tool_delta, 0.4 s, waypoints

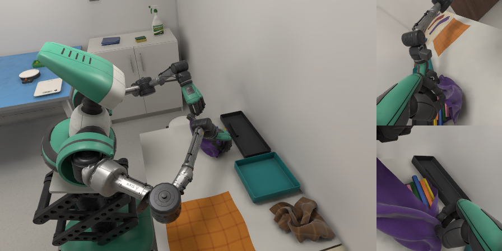R 96 768 786, 0 100 0, 81 0 59, 0, tips 15 49 119, 22 59 125, 4 52 123, -13 52 121, -28 55 109. L -9 661 910, 17 98 4, -33 2 94, 0, tips 16 -50 120, 23 -59 126, 4 -51 123, -12 -51 121, -28 -52 109. Base. Camera 802, -3 63 78, 100 5 0

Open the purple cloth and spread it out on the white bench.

R497497489500500496500t503514494i499483494m500499499r500499500l500500500 L502501501t502484492i497517493m500502499r500500500l500500500 B500500500
